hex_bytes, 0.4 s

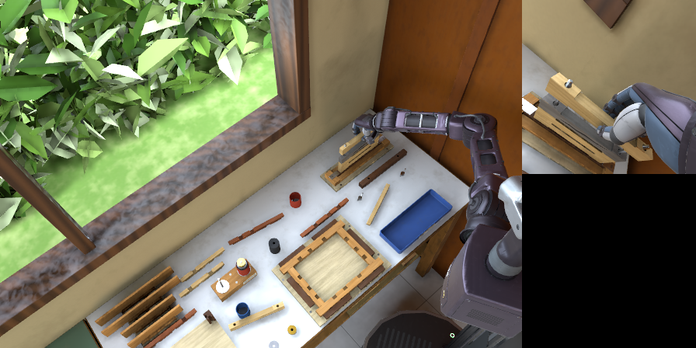R 213 1406 1013, -2 100 3, -62 -4 79, 11, tips 13 27 104, 20 50 105, 6 50 106, -8 34 50, -18 33 45. Base. Camera 2397, -9 85 53, 99 10 0

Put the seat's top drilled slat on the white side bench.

7FF8145ED800800800FFF8008008008008008008008008008018057F47FC80A7EB800800800
